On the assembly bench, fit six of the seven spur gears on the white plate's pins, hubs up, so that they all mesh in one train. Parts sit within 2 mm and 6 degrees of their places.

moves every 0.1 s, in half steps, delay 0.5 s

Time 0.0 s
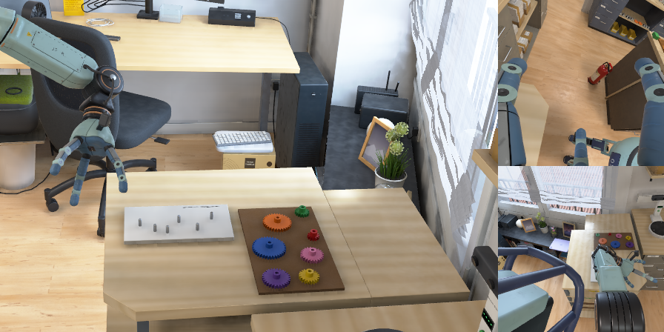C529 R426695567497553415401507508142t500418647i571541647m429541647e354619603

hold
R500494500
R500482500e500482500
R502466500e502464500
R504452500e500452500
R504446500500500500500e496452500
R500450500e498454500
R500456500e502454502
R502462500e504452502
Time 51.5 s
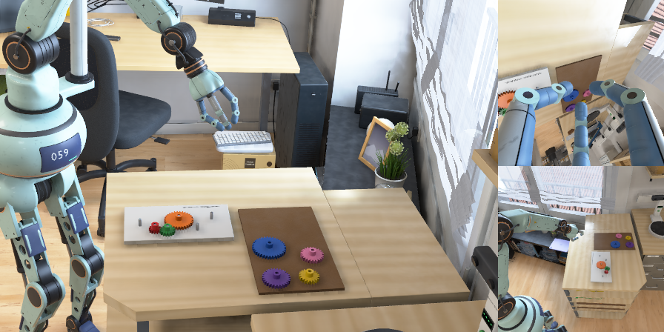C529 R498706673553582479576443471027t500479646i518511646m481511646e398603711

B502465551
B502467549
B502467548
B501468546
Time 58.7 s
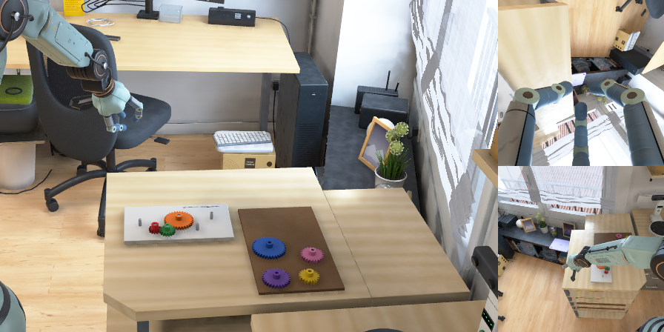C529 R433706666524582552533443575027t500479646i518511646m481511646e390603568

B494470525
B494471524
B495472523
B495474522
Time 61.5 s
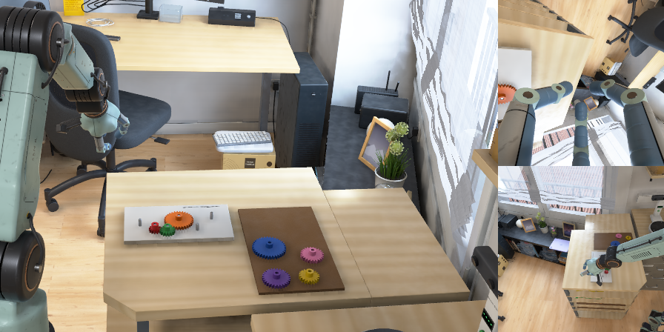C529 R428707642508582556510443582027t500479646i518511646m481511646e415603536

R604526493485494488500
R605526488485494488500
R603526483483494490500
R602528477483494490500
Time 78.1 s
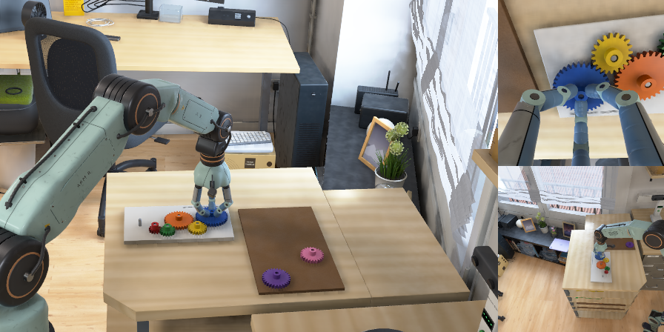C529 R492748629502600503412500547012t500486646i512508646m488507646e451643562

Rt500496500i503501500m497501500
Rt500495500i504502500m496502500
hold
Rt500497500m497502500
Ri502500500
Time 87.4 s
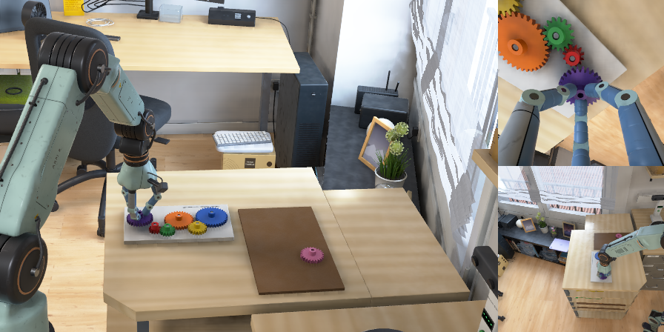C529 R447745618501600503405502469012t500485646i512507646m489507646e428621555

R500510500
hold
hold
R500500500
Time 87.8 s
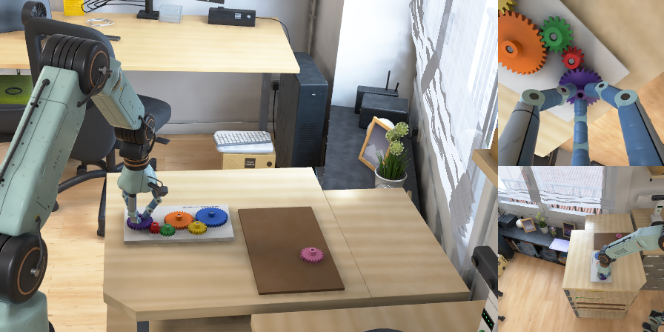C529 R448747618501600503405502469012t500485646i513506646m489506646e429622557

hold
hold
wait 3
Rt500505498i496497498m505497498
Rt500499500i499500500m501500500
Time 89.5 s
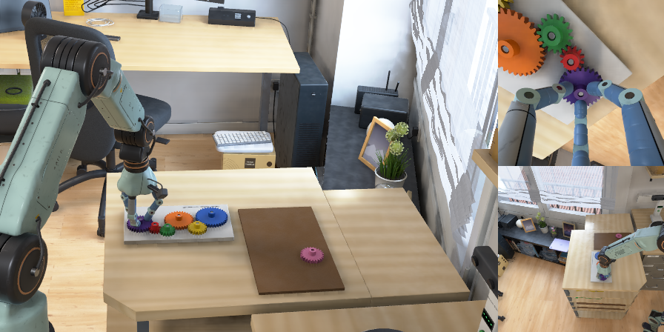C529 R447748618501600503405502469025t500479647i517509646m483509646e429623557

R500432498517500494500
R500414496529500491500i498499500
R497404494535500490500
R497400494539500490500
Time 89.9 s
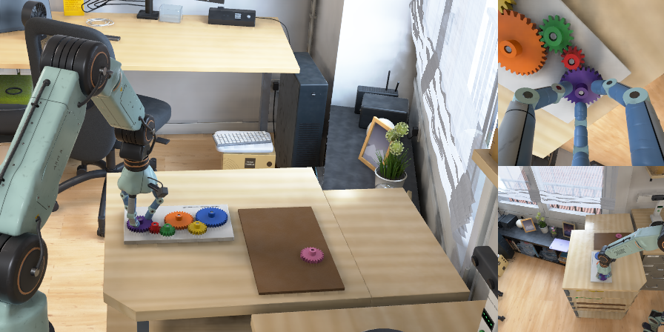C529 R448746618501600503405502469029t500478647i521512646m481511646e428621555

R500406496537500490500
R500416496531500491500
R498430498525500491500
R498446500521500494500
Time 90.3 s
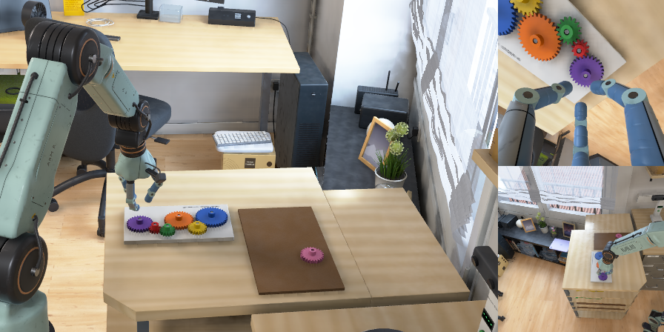C529 R448730618507598520405513470028t500478647i519511647m481511646e424607541

R500460500518500496500
R502472498512500497500
R500482500506500497500
hold
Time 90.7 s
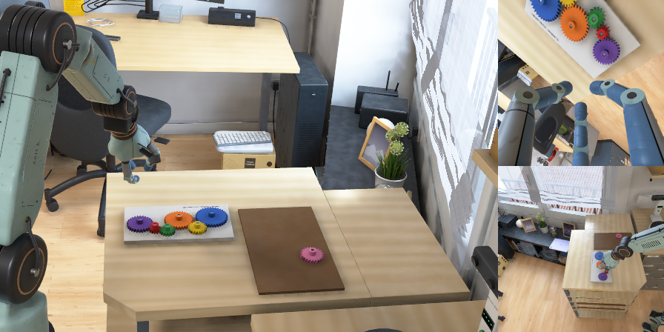C529 R447710618514589544407527475027t500478647i519511647m481511646e419598524

R500500500
hold
hold
hold
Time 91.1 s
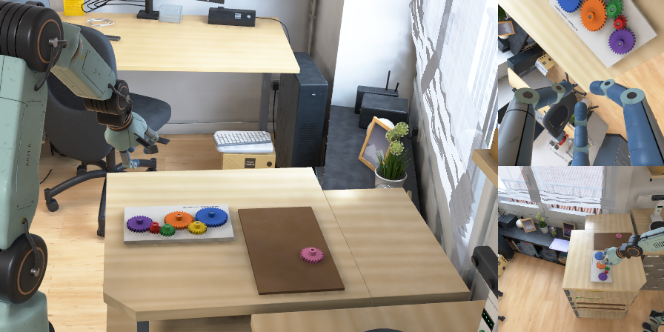C529 R448701618517582554408533479027t500478647i519511647m481511646e417595518

hold
hold
hold
hold
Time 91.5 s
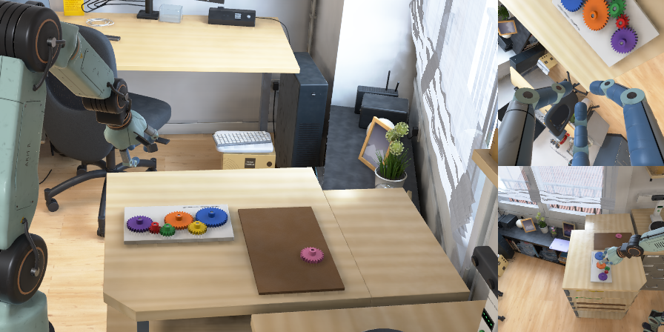C529 R448701618517582554408533479027t500478647i519511647m481511646e417595518

hold
hold
hold
hold
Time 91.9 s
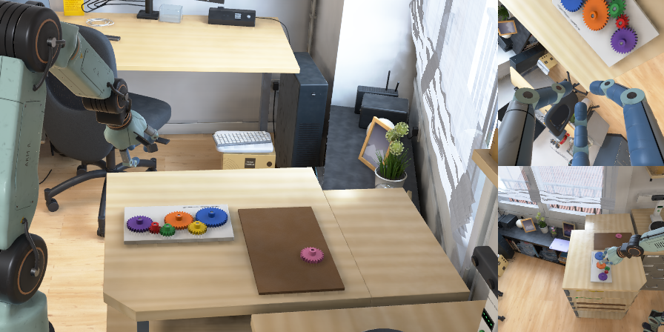C529 R448701618517582554408533479027t500478647i519511647m481511646e417595518

hold
hold
hold
hold
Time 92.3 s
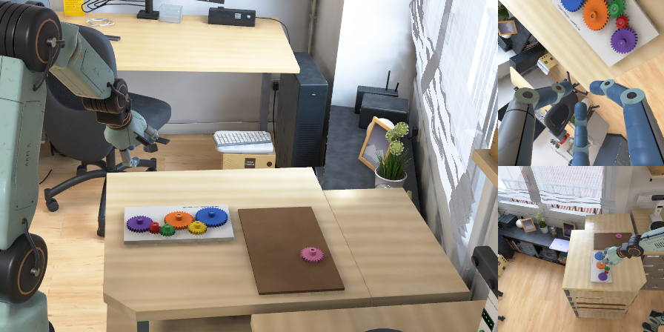C529 R448701618517582554408533479027t500478647i519511647m481511646e417595518

done
